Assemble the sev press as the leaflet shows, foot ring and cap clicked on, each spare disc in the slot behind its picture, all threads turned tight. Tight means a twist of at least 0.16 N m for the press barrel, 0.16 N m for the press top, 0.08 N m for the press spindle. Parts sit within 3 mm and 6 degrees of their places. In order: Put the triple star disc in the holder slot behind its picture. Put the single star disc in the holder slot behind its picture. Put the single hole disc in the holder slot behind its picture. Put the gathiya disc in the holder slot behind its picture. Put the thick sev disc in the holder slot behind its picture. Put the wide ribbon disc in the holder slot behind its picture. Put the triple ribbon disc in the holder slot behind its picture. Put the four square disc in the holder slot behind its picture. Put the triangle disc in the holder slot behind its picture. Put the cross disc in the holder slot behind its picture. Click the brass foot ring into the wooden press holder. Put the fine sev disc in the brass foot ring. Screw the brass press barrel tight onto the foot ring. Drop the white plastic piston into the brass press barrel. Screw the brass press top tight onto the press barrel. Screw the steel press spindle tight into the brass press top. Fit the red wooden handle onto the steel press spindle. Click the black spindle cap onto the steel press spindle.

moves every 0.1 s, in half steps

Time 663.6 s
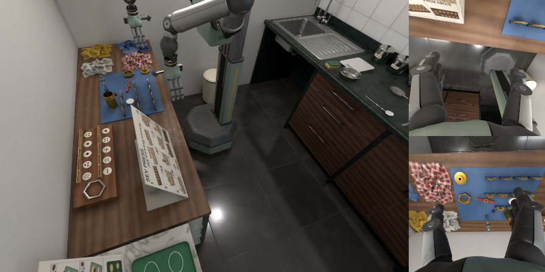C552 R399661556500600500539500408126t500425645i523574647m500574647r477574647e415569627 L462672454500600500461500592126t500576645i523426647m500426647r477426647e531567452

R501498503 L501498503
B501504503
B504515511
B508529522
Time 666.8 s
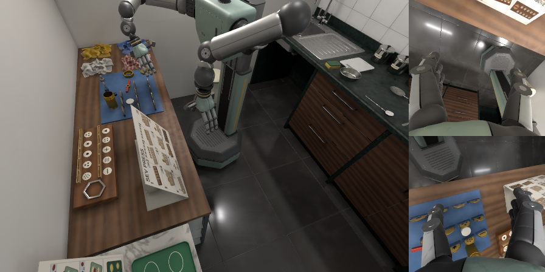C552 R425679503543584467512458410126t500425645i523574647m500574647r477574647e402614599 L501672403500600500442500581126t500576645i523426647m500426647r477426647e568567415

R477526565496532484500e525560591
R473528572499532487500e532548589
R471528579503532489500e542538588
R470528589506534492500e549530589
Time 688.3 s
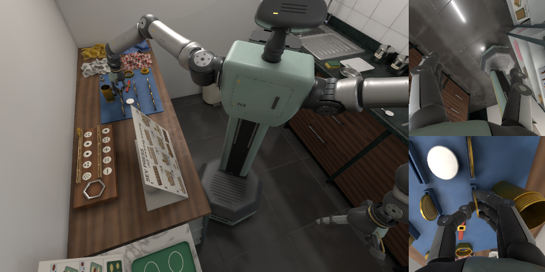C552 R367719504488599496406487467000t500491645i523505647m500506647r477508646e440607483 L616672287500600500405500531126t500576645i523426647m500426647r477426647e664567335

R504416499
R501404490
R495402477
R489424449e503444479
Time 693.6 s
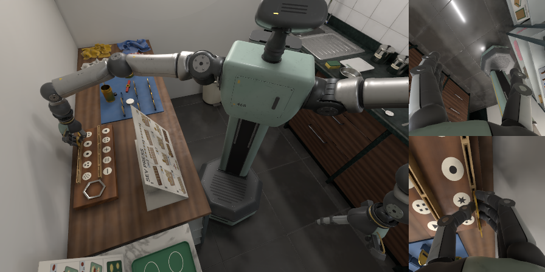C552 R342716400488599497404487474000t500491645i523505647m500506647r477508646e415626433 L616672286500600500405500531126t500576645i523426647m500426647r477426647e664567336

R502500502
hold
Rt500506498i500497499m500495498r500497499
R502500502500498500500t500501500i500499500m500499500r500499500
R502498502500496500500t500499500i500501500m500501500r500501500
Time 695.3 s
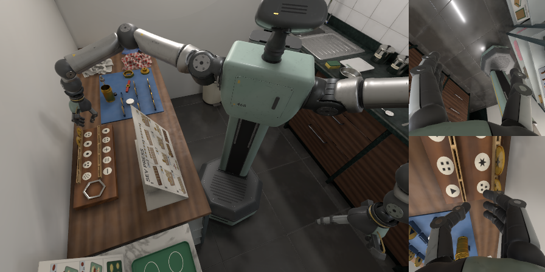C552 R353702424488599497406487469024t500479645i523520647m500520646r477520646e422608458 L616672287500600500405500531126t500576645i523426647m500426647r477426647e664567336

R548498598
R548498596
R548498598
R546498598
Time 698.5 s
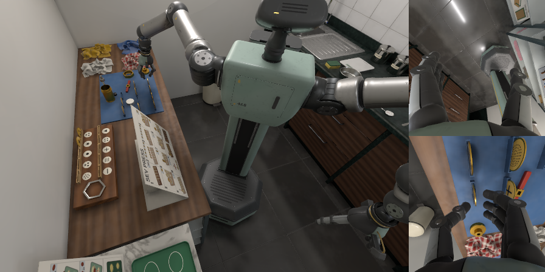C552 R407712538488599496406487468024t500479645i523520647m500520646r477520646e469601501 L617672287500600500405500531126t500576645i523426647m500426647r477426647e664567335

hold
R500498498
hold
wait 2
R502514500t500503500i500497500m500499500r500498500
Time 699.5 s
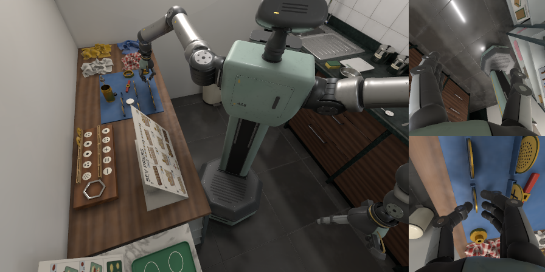C552 R406720538488599496406487468015t500483645i523515647m500516646r477515646e468606501 L617672287500600500405500531126t500576645i523426647m500426647r477426647e664567335

R500520500t500505500i500495500m500496500r500495500
R502510500t500505500i500494500m500496500r500495500
Rt500505500i500494500m500496500r500495500
Rt500505500i500494500m500496500r500495500
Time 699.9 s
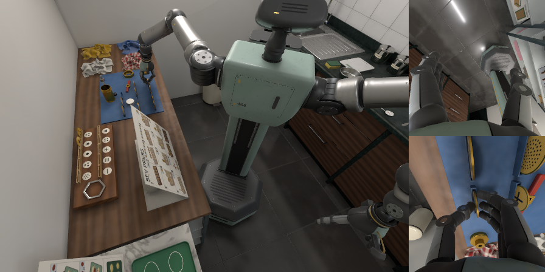C552 R406723538488599496406487467005t500489645i523509647m500512646r477509647e467608501 L617672287500600500405500531126t500576645i523426647m500426647r477426647e664567335

Rt500505500i500495500m500496500r500495500
Rt500500499i500499500m500496501r500499500
R502494500t500500499m500496500
R500472500t500503499i500497499m500500499r500498499
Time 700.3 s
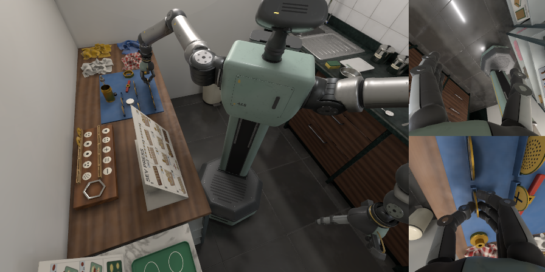C552 R406722538488599496406487467001t500489645i523507648m500507647r477508647e468608501 L617672287500600500405500531126t500576645i523426647m500426647r477426647e664567335

R500444500t500508498i500495498m500499499r500496499
R499416490t500512496i500493498m500497499r500494498
R494402475t500513494i500493497m500496498r500493497e512422486
R482412446m500495498r500492497e503416475
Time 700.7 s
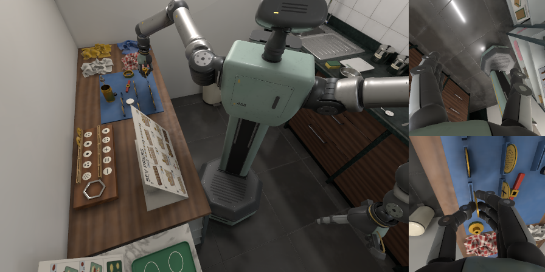C552 R405706535487599496406487468000t500491645i523506648m500507646r477507647e470595500 L617672287500600500405500531126t500576645i523426647m500426647r477426647e664567335

R470436417i500492497e490426469
R461464395t500511495e484448472
R457486383
R454496379
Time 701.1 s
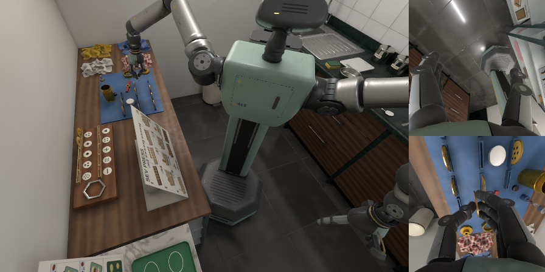C552 R397697513487599496406487468000t500491645i523506648m500507646r477507647e468583494 L617672286500600500405500531126t500576645i523426647m500426647r477426647e664567335

R455498381
R457498381
R456498379
R456498379
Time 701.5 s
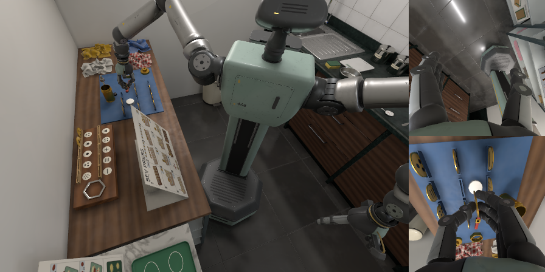C552 R388697490487599496406487468000t500491645i523506648m500507646r477507647e460583490 L616672287500600500405500531126t500576645i523426647m500426647r477426647e664567335

R454498379
R454498377
R457498381
R457498381
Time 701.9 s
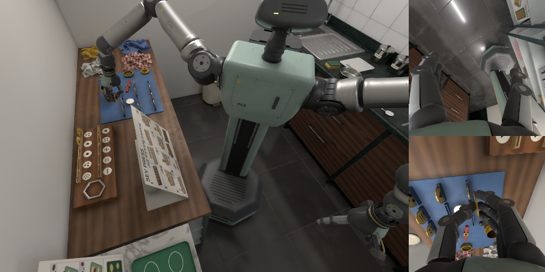C552 R377697460487599496406487468000t500491645i523506648m500507646r477507647e448586482 L616672286500600500405500531126t500576645i523426647m500426647r477426647e664567335

R456498379
R457498381
R457496383
R457496381
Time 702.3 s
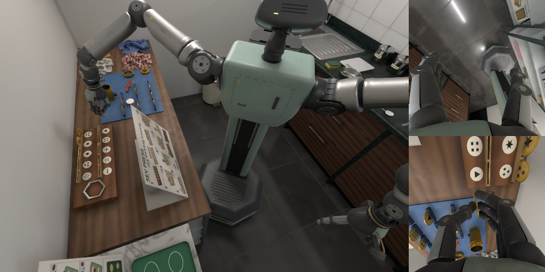C552 R366697433488599496406487468000t500491645i523506648m500507646r477507647e433592470 L616672286500600500405500531126t500576645i523426647m500426647r477426647e664567336

R457498383500502500500
R456498379
R456496379
R457500383500500502500
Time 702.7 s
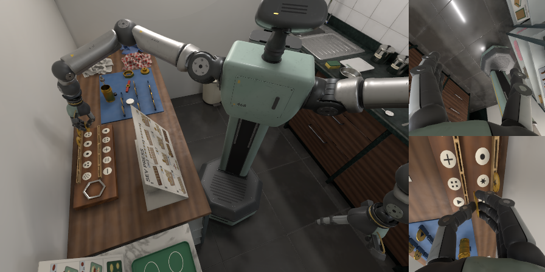C552 R356697406488599496406487469000t500491645i523506648m500507646r477507647e421605453 L616672286500600500405500531126t500576645i523426647m500426647r477426647e664567336

R461506396
R477514424500500500500
R490518455e488544445
R490514471e494514460
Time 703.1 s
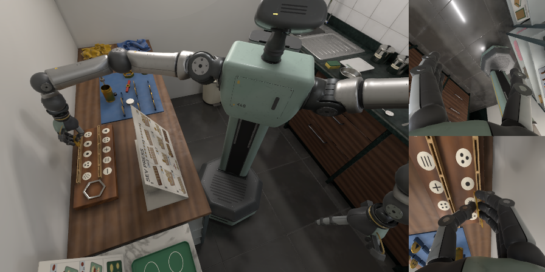C552 R350701389489599497406488469000t500491645i523506648m500507646r477507647e415623436 L616672286500600500405500531126t500576645i523426647m500426647r477426647e664567336

R490512473
R495526479
R496538486
R499530494
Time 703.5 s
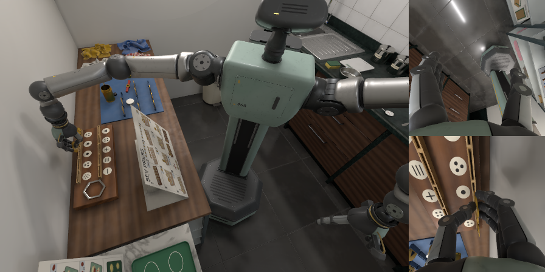C552 R348706384488599497406487469000t500491645i523506648m500507646r477507647e414626429 L616672286500600500405500531126t500576645i523426647m500426647r477426647e664567336

hold
hold
R503496504
hold
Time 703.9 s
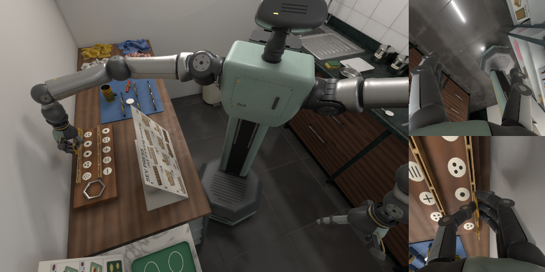C552 R347708384488599496406487469000t500491645i523506648m500507646r477507647e414627429 L616672287500600500405500531126t500576645i523426647m500426647r477426647e664567336

hold
hold
hold
hold
hold
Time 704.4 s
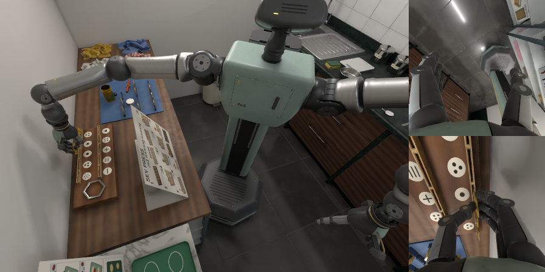C552 R347708384488599496406487469000t500491645i523506648m500507646r477507647e414627429 L616672286500600500405500531126t500576645i523426647m500426647r477426647e664567336

hold
R504496501
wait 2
R504504501498504502500
R504514501499506504500
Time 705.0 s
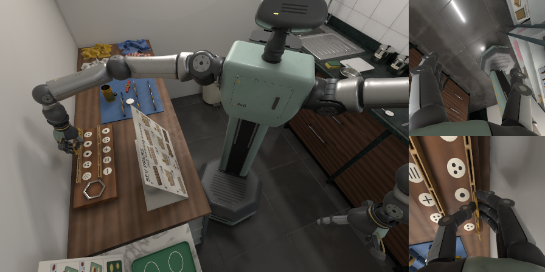C552 R348709384486599496406486470000t500491645i523506648m500507646r477507647e414627430 L616672286500600500405500531126t500576645i523426647m500426647r477426647e664567336

R505520503
R504522501
R504522499
R504518499
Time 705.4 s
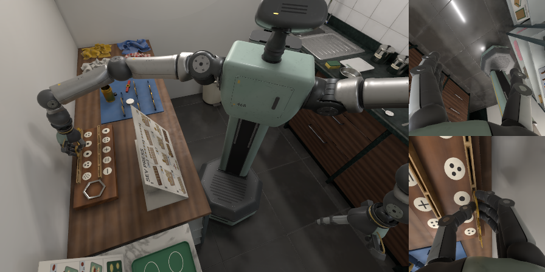C552 R348714384486599496405485471000t500491645i523506648m500507646r477507647e415628430 L616672286500600500405500531126t500576645i523426647m500426647r477426647e664567336

R504510501
Rt500510496i500492496m500495498r500491496
hold
hold
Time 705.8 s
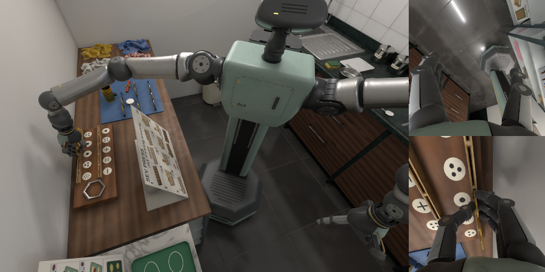C552 R348715384486599496405485471000t500491645i523506647m500507646r477507647e415628430 L616672286500600500405500531126t500576645i523426647m500426647r477426647e664567336

Rt500508496i500494497m500497498r500494497
R502498502500498500500t500503499i500498499m500499499r500498499
R502498502500496500500t500499500i500501500m500501500r500501500
R502496502500496500500
R502496502498496500500t500499500i500501500m500501500r500501500
